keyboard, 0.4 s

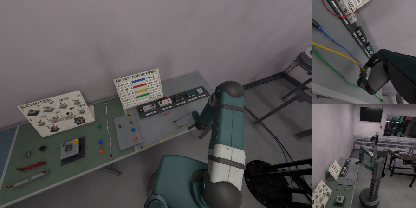R 344 890 472, 35 92 16, -13 -12 98, 2, tips 18 35 107, 18 58 108, 7 46 61. Base. Head 18 55. Camera 1817, 0 82 58, 100 0 0

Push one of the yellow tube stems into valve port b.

> a53 r32 w9 i7 e7 j13 x2 thumb 1 3 -2 index 1 -3 -3 middle 0 0 2
